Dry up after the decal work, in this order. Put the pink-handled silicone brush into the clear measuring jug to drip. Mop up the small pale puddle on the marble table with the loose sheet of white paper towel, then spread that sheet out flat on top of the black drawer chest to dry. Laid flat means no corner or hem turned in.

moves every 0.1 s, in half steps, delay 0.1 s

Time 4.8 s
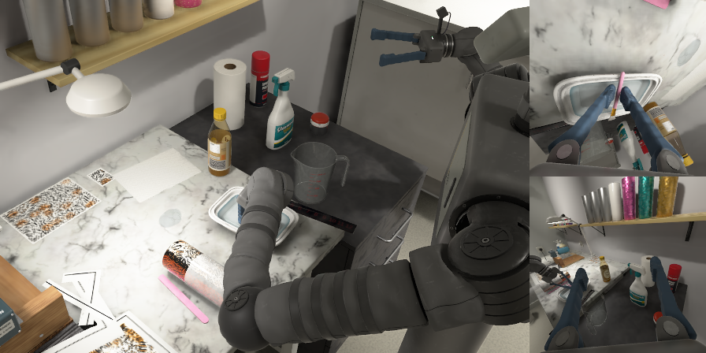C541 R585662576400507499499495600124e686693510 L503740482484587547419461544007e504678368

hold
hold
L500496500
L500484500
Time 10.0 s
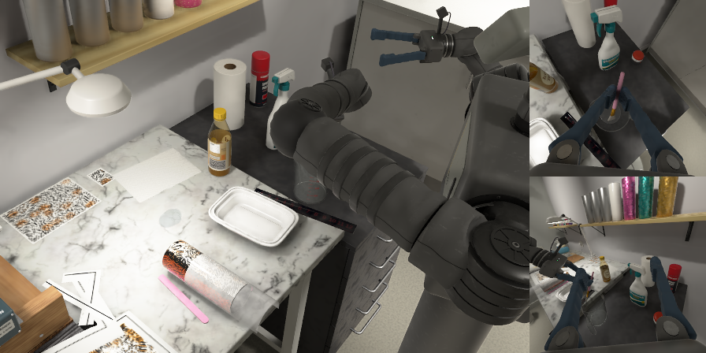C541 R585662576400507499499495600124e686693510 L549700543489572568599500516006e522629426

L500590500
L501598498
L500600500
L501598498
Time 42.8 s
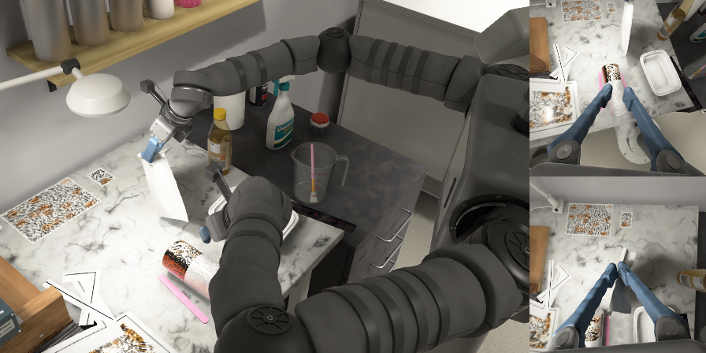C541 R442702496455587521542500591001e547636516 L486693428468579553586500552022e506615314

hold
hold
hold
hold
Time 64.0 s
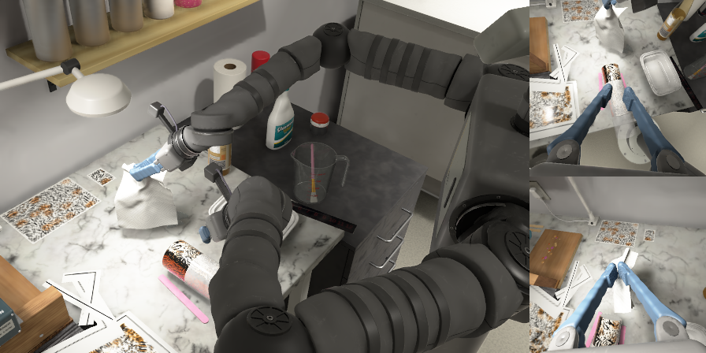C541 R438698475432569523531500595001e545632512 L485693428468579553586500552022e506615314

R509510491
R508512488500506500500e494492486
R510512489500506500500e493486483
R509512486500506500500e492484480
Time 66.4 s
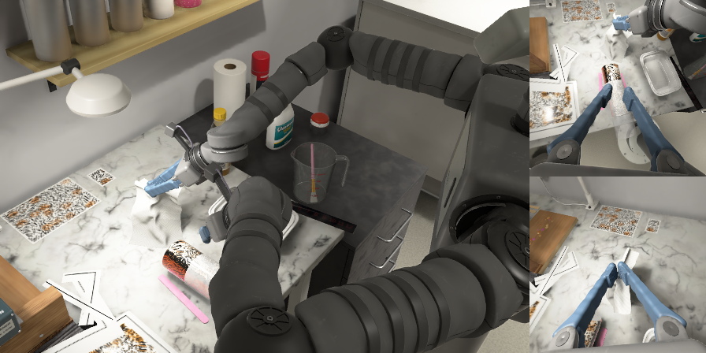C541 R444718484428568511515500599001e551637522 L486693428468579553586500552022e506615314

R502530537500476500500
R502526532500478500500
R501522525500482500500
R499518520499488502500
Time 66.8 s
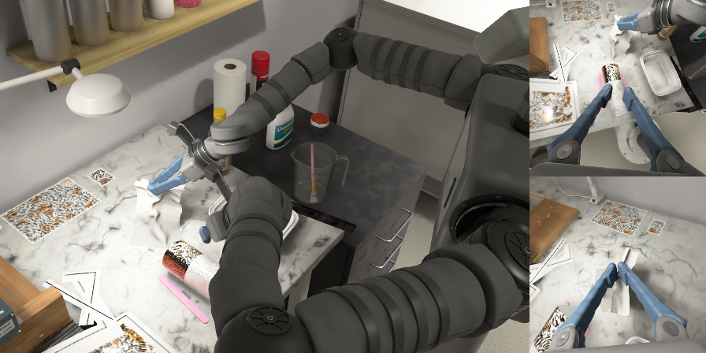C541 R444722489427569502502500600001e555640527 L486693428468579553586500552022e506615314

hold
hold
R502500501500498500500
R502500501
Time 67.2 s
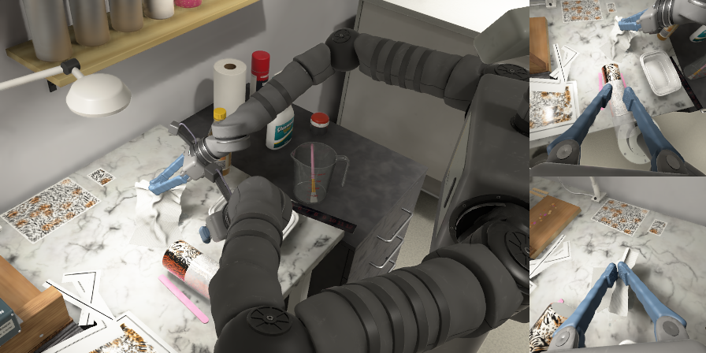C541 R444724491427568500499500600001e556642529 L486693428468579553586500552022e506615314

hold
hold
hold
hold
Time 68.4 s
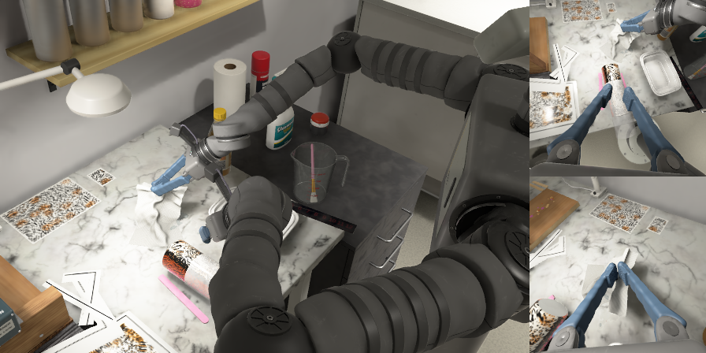C541 R444729496427568495493500600001e558645530 L486693428468579553586500552022e506615314

R500532527
R498532528500498500500
R498532528
R496532527
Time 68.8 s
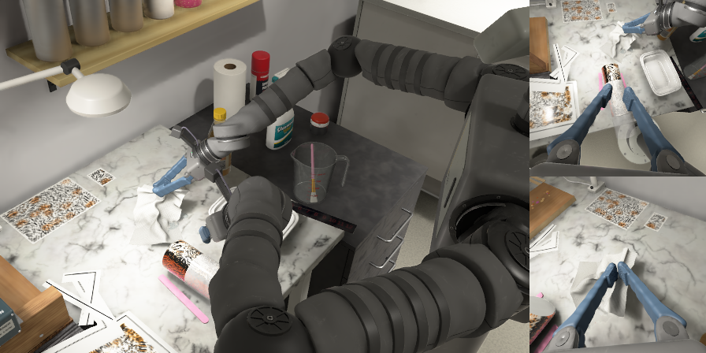C541 R444734500427568494492500600001e558647531 L486693428468579553586500552022e506615314

R498532521
R499530520499500502500
R500528513
R501528512500500504500
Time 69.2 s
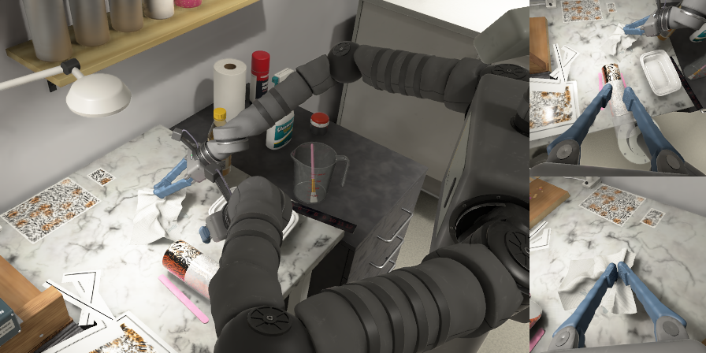C541 R444739503427568494491500600001e559652530 L486693428468579553586500552022e506615314

R498526508
R499524506
R498520504
R500518500
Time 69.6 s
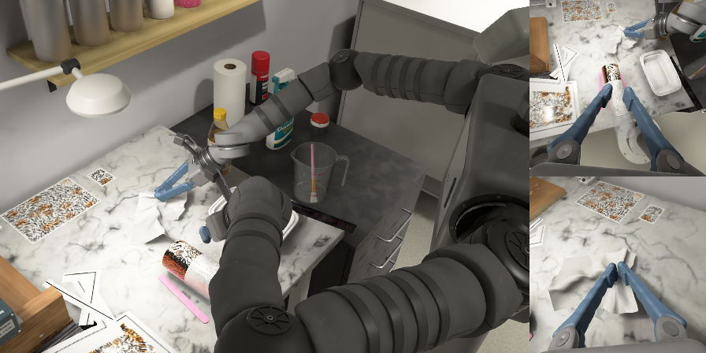C541 R443743505426567494491500600001e560656530 L485693428468579553586500552022e506615314

R500514500
R500510500
hold
hold
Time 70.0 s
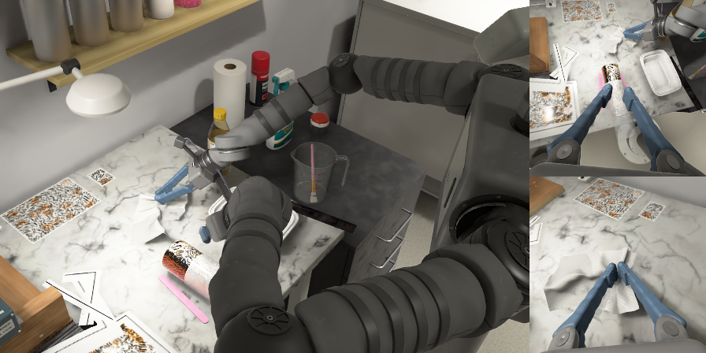C541 R443745505426567494491500600001e560658529 L486693428468579553586500552022e506615314

hold
hold
hold
hold
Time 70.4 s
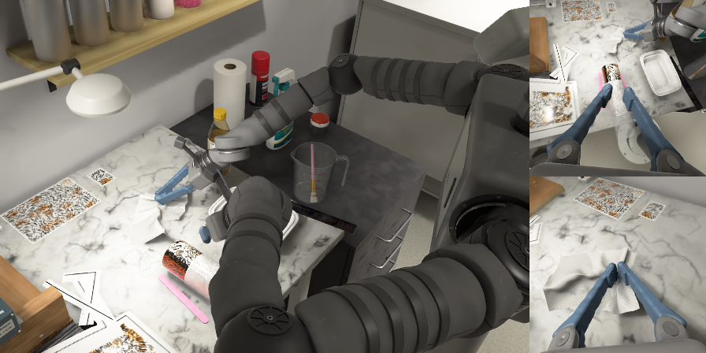C541 R443745505426567494491500600001e560658529 L486693428468579553586500552022e506615314

hold
hold
hold
hold
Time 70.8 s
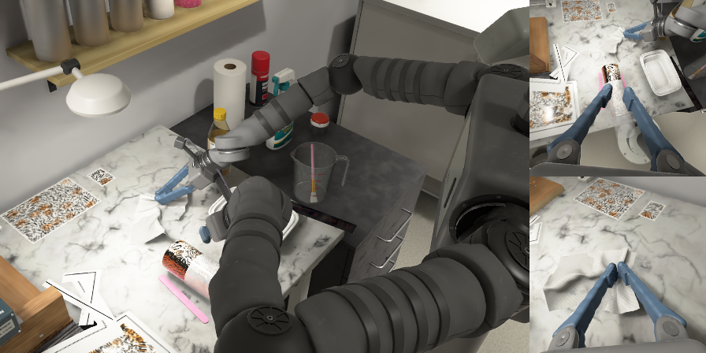C541 R443745505426567494491500600001e560658529 L486693428468579553586500552022e506615314

hold
hold
hold
hold
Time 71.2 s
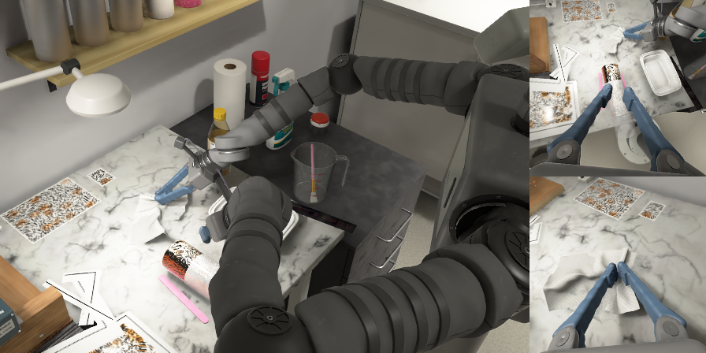C541 R443745505426567494491500600001e560658529 L486693428468579553586500552022e506615314

hold
hold
hold
hold
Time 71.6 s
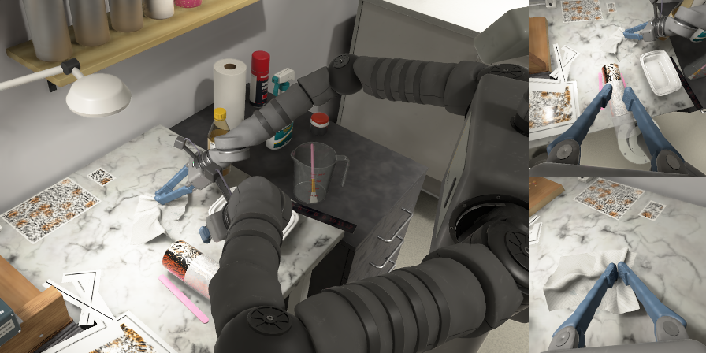C541 R443745505426567494491500600001e560658529 L486693428468579553586500552022e506615314

hold
hold
hold
hold
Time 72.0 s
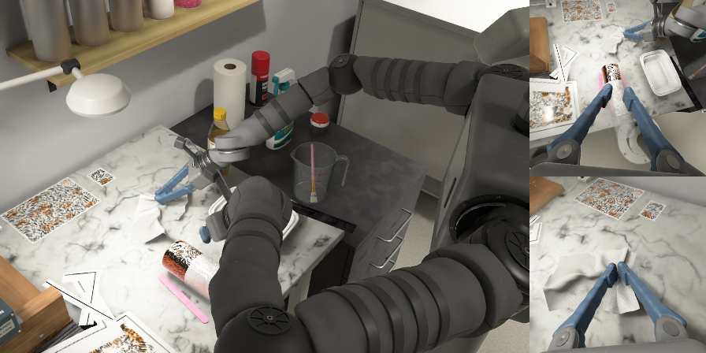C541 R443745505426567494491500600001e560658529 L486693428468579553586500552022e506615314

hold
hold
hold
hold
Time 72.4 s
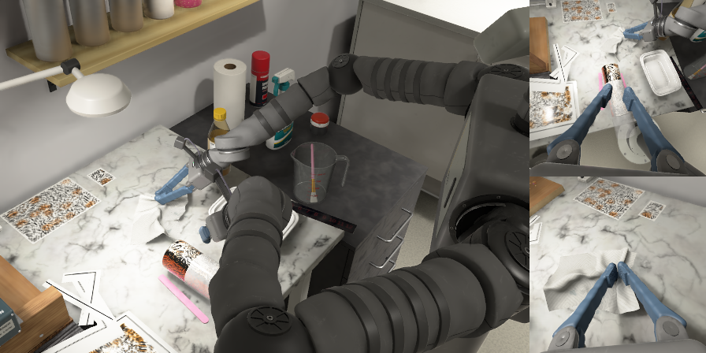C541 R443745505426567494491500600001e560658529 L486693428468579553586500552022e506615314

hold
hold
hold
hold
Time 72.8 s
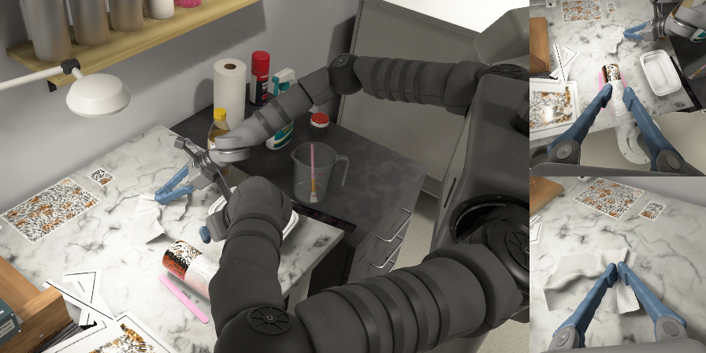C541 R443745505426567494491500600001e560658529 L486693428468579553586500552022e506615314

hold
hold
hold
hold
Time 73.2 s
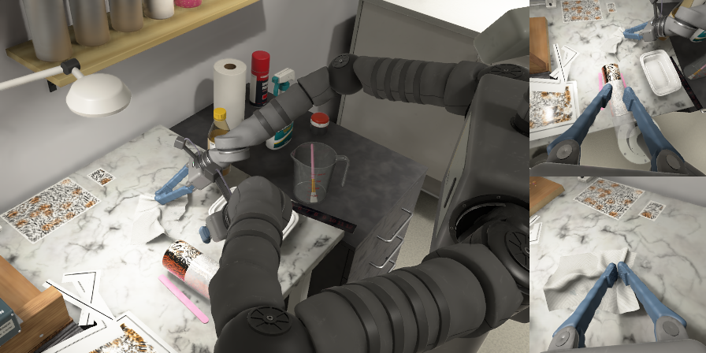C541 R443745505426567494491500600001e560658529 L486693428468579553586500552022e506615314

hold
hold
hold
hold
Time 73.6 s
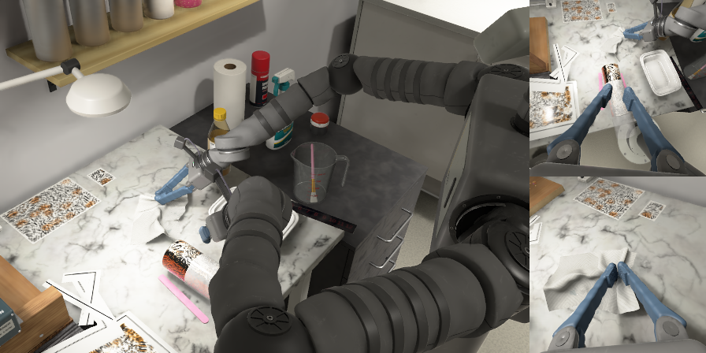C541 R443745505426567494491500600001e560658529 L486693428468579553586500552022e506615314

hold
hold
hold
hold
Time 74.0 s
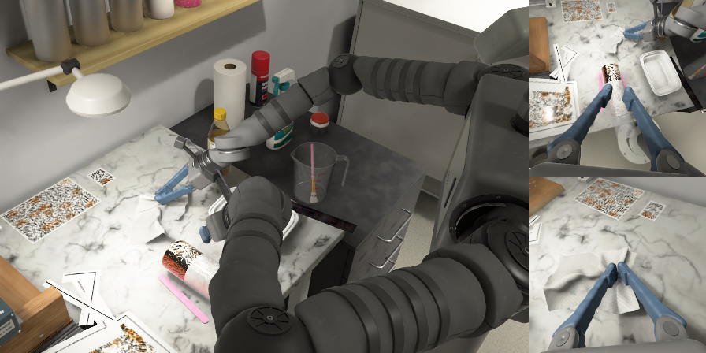C541 R443745505426567494491500600001e560658529 L486693428468579553586500552022e506615314

hold
hold
hold
hold
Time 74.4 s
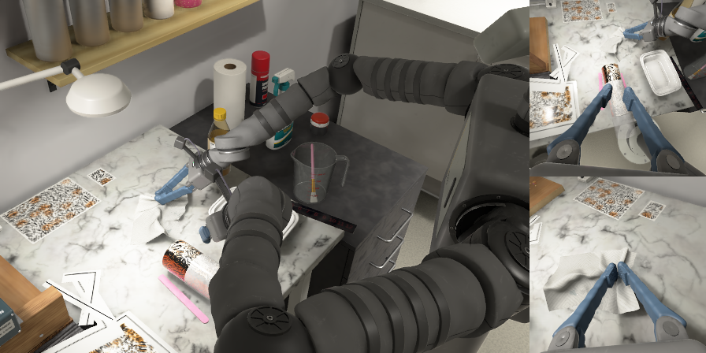C541 R443745505426567494491500600001e560658529 L486693428468579553586500552022e506615314

hold
hold
hold
hold
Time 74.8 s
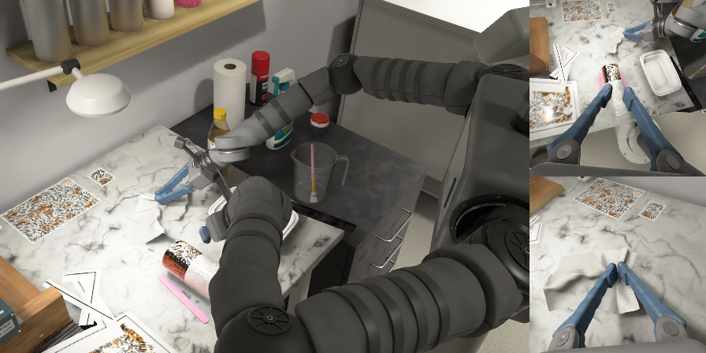C541 R443745505426567494491500600001e560658529 L486693428468579553586500552022e506615314

hold
hold
hold
hold
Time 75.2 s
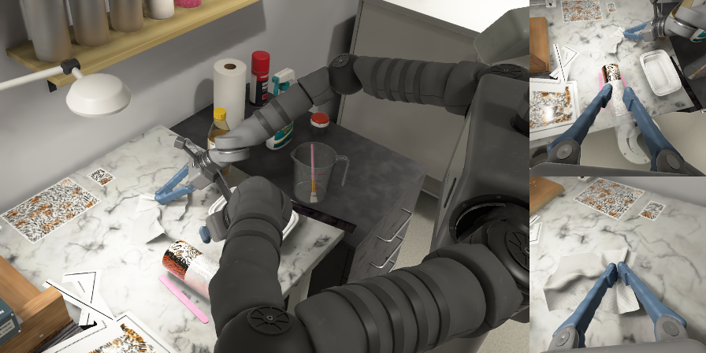C541 R443745505426567494491500600001e560658529 L486693428468579553586500552022e506615314

hold
hold
hold
hold
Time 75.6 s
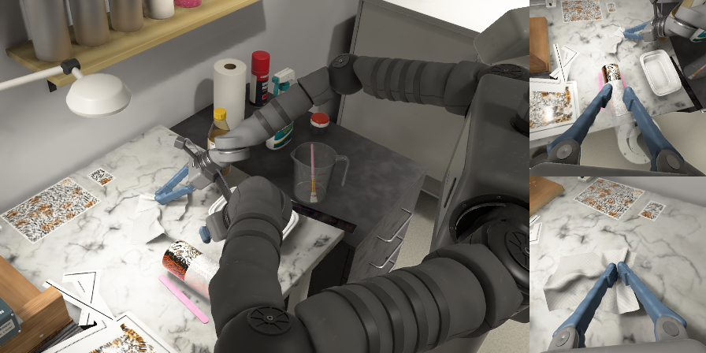C541 R443745505426567494491500600001e560658529 L486693428468579553586500552022e506615314

hold
hold
hold
hold
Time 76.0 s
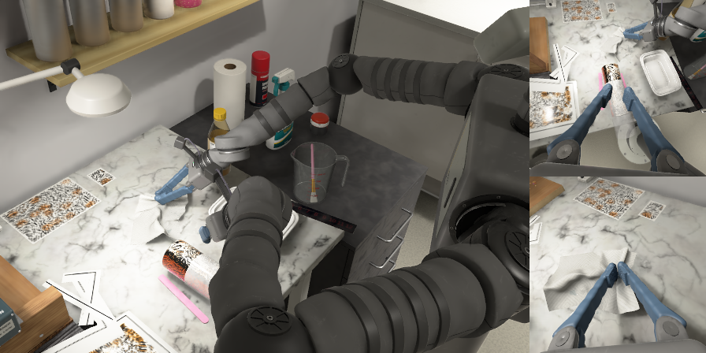C541 R443745505426567494491500600001e560658529 L486693428468579553586500552022e506615314

hold
hold
hold
hold
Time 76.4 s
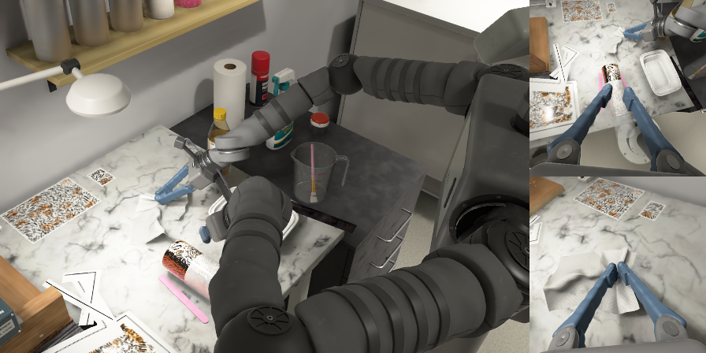C541 R443745505426567494491500600001e560658529 L486693428468579553586500552022e506615314

hold
hold
hold
hold
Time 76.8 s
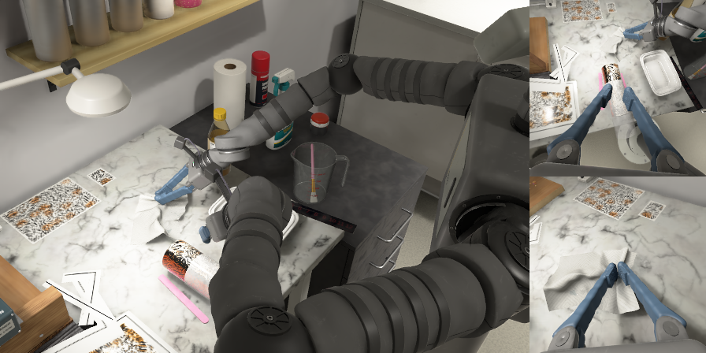C541 R443745505426567494491500600001e560658529 L486693428468579553586500552022e506615314

hold
hold
R501496498
R501490498499500497500e494480499
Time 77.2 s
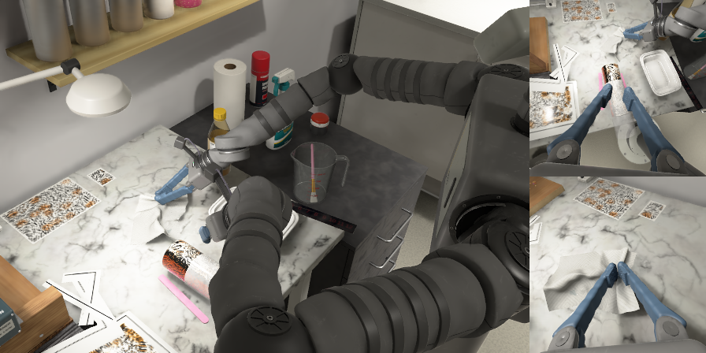C541 R444745505426567494491500600001e560658529 L485693428468579553586500552022e506615314

R499480497e491468500
R500470496
R500462491500500496500
R501458489
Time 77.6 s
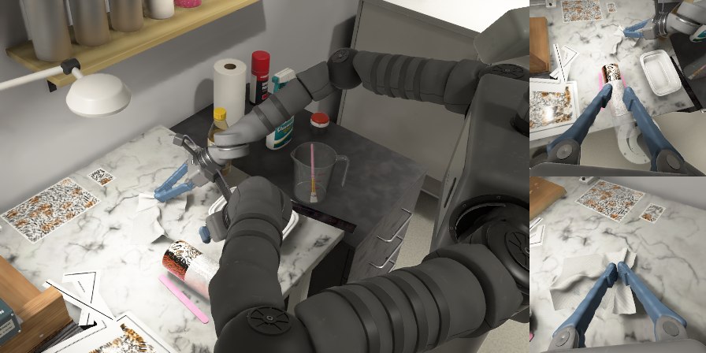C541 R444742504427568494491500600001e559654529 L485693428468579553586500552022e506615314

R501454480
R501454474
R501452467
R500454464
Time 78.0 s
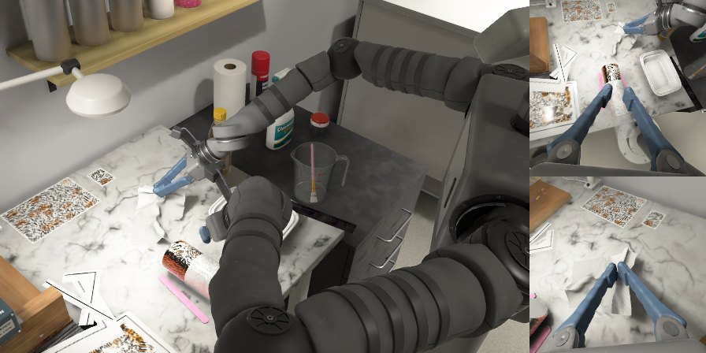C541 R444734500428569494492500600001e558647530 L486693428468579553586500552022e506615314

R500456462
R500456462501502498500e489466495
R501458461e488468492
R500458460500504500500e487468489
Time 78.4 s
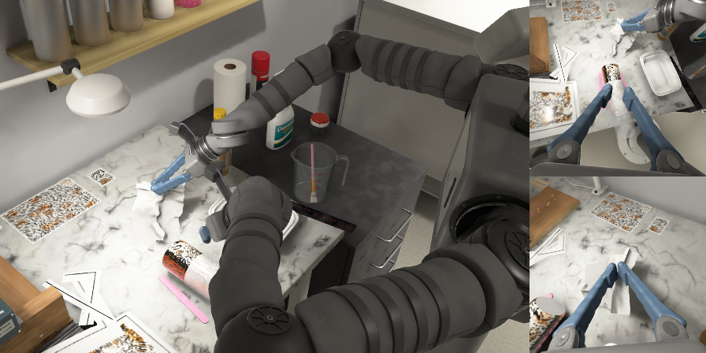C541 R444727495428569494492500600001e557644530 L486693428468579553586500552022e506615314

R500460458
R500460460500504500500
R500462460500506500500
R499464457500506500500
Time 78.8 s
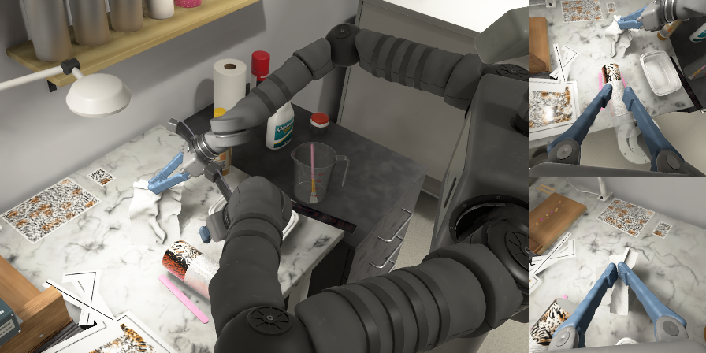C541 R444720487428569496495500600001e555638528 L486693428468579553586500552022e506615314

R498466459500506500500
R498468459500506500500
R497468461500508500500
R496466462500508500500
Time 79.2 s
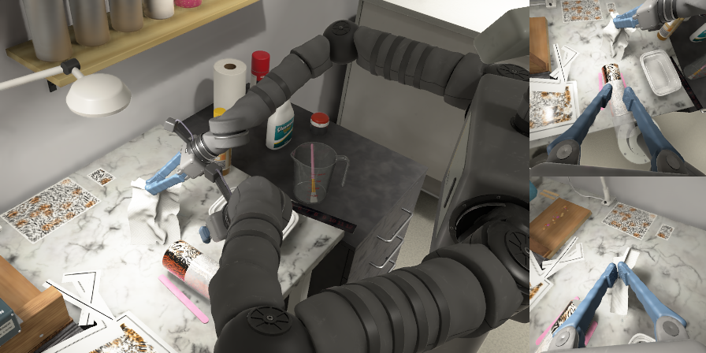C541 R443715481427569499499500600001e553635525 L486693428468579553586500552022e506615314

R495462469500508500500
R494462475500508500500
R494460481500510500500e486468478
R491458487500510500500
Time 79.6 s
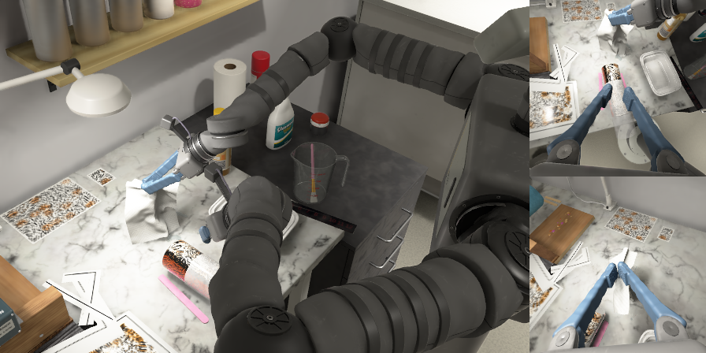C541 R443709476427569502503500600001e551632523 L486693428468579553586500552022e506615314

R491456496500510500500
R490456502500510500500
R489458504500508500500
R490462506500508500500
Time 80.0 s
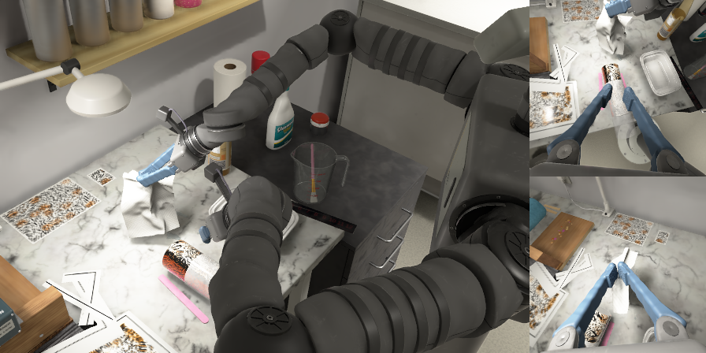C541 R441702476428569506508500600001e549627520 L486693428468579553586500552022e506615314

R491470505500506500500
R496478505
R496488503500504500500
R497492501500502500500
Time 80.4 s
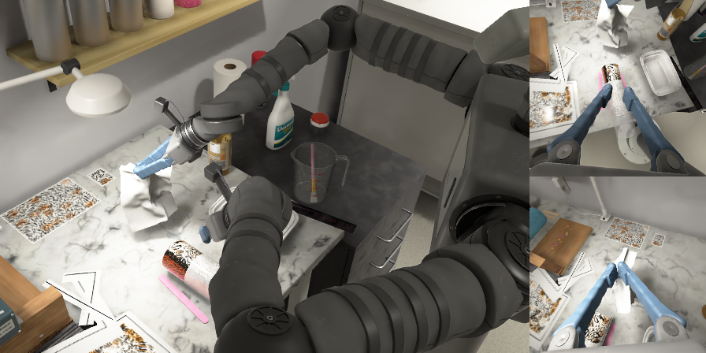C541 R440697476428569509512500599001e549624519 L486693428468579553586500552022e506615314

hold
hold
R500500500
hold
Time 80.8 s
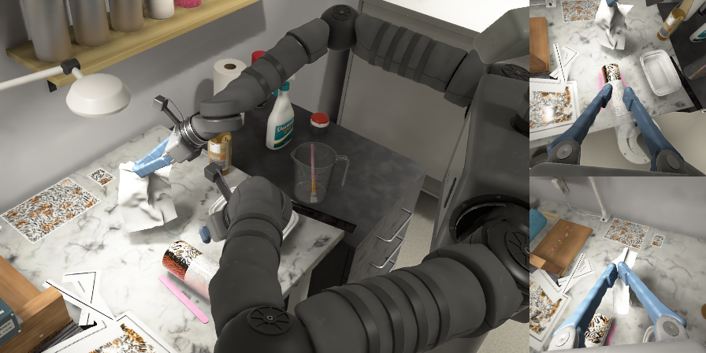C541 R440697476428569509512500599001e549624518 L486693428468579553586500552022e506615314

hold
hold
hold
hold
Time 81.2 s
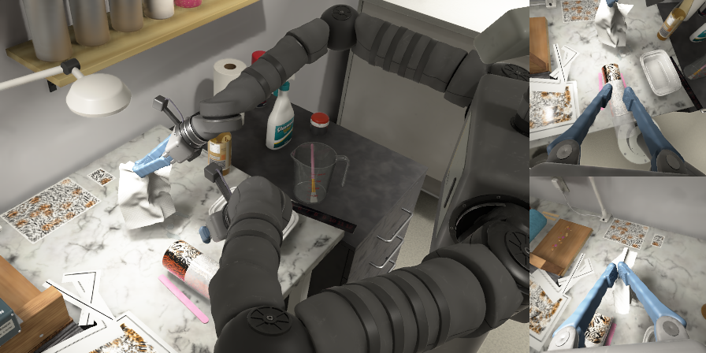C541 R440697476428569509512500599001e549624518 L486693428468579553586500552022e506615314

hold
hold
hold
hold
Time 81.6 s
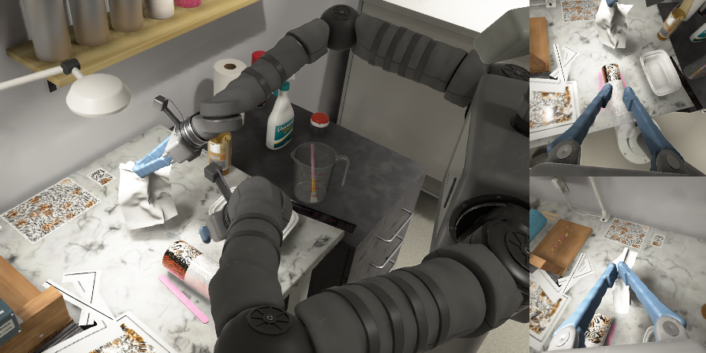C541 R440697476428569509512500599001e549624518 L486693428468579553586500552022e506615314

hold
hold
hold
hold
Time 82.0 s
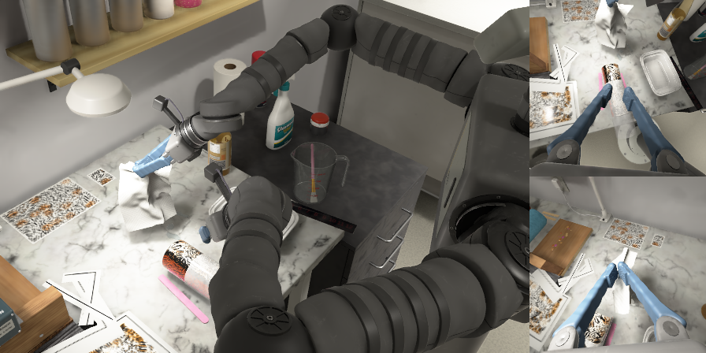C541 R440697476428569509512500599001e549624518 L485693428468579553586500552022e506615314

hold
hold
hold
hold
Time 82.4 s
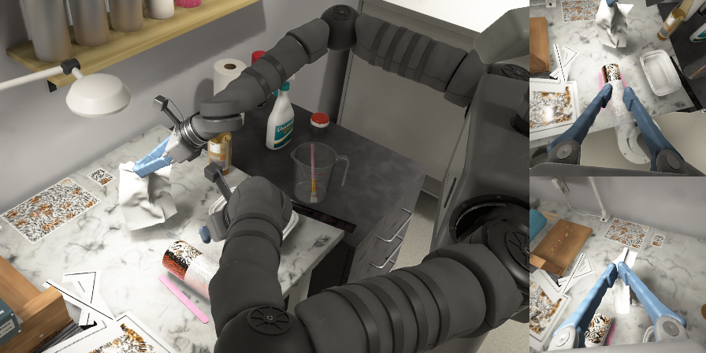C541 R440697476428569509512500599001e549624518 L486693428468579553586500552022e506615314

hold
hold
hold
hold
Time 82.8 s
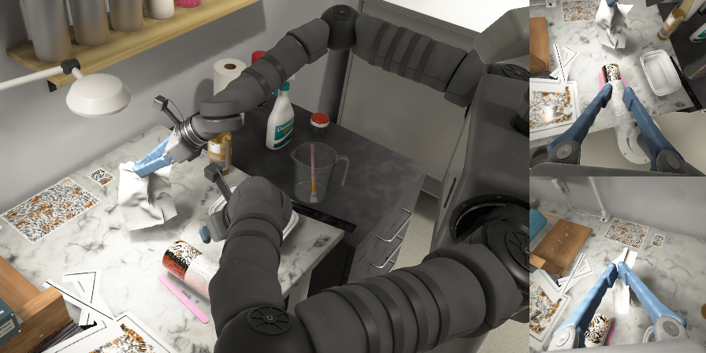C541 R440697476428569509512500599001e549624518 L486693428468579553586500552022e506615314

hold
hold
hold
hold
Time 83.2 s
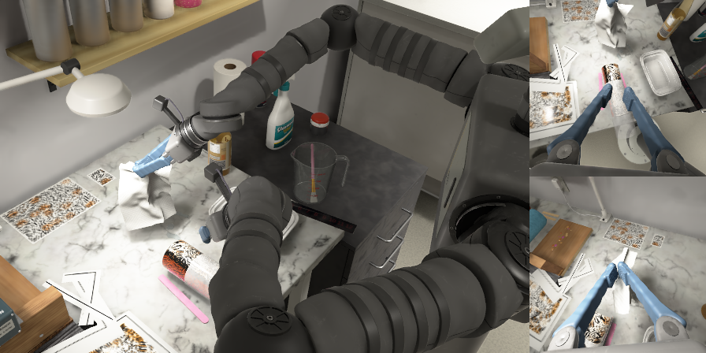C541 R440697476428569509512500599001e549624518 L486693428468579553586500552022e506615314

hold
hold
hold
hold
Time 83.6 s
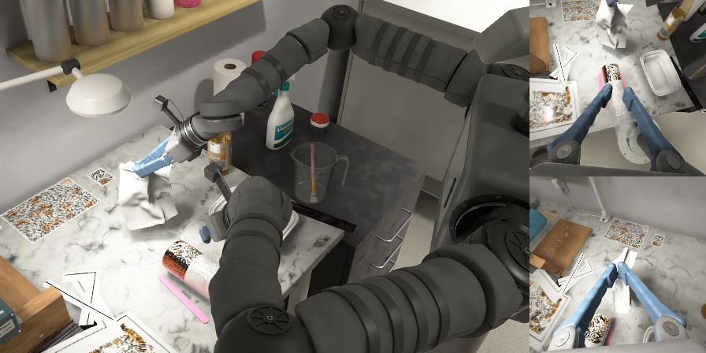C541 R440697476428569509512500599001e549624518 L486693428468579553586500552022e506615314

hold
hold
hold
hold
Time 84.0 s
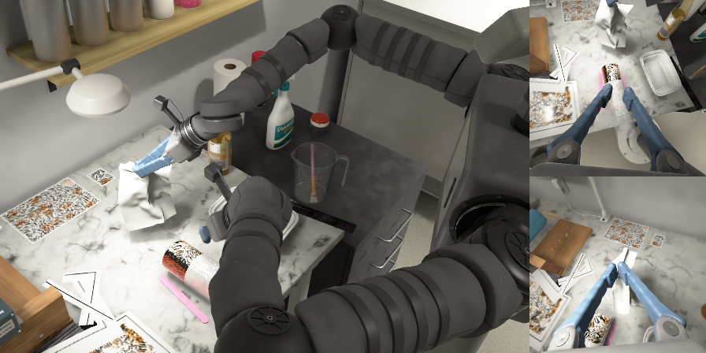C541 R440697476428569509512500599001e549624518 L486693428468579553586500552022e506615314

hold
hold
R500500496500502500500 L495500493502496496500
R499500493500504500500 L488498483503492493500
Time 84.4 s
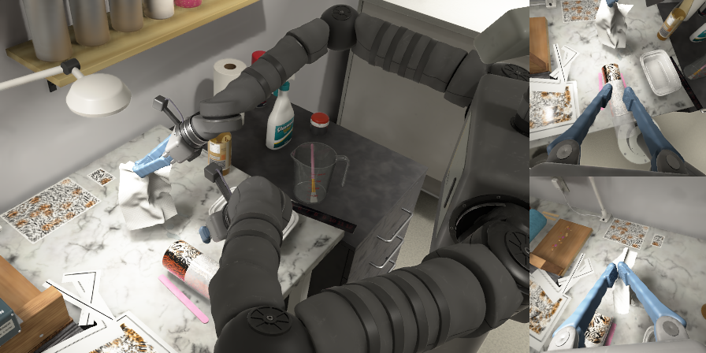C541 R440697476428569509512500599001e549624518 L486693428468579553586500552022e506615314

R498502486500508500500 L480498468508484488500
R496502480500512500500 L472496457510476485500
R495502473500514500500 L463496444512470479500
R495502469500516500500 L457494437514466476500
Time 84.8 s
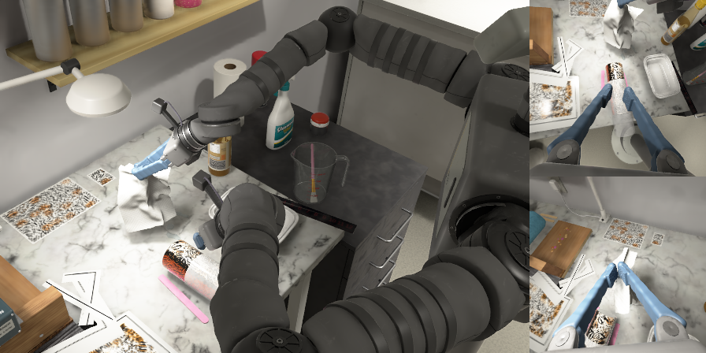C541 R439697474429569513518500598001e547624515 L481692422468579553578490561022e510618307

R496502467500518500500 L454494431515464474500
R496502467500518500500 L454494431516462472500
R495502469500518500500 L451494432515462474500
R496504467500518500500 L452496434515462474500
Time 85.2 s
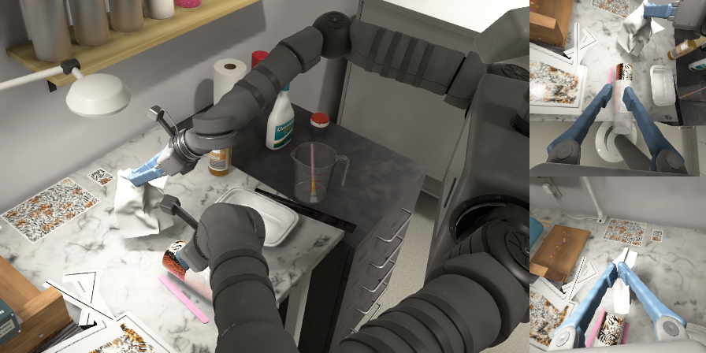C541 R438697468430569519527500596001e543624507 L474691410469579553561473574022e517622297

R494504466500518500500 L453496441515464474500
R494504466502518501500 L456498450516464472500
R495502469502518501500 L465500463516464472500
R496502467500518500500 L476500477516464472500
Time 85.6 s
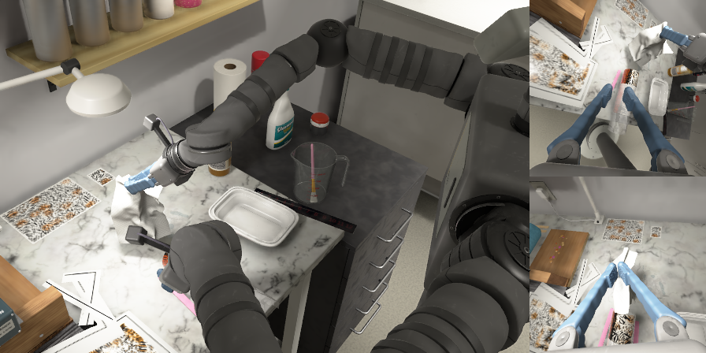C541 R437698463432569527536500593001e540625498 L466691402471579554540459582022e521625292

R496502467500518500500 L483502485516464472500e504500495
R496504467500518500500 L487502489516464472500
R496504467500518500500 L487502489516464472500
R496504467500518500500 L489500490517464470500
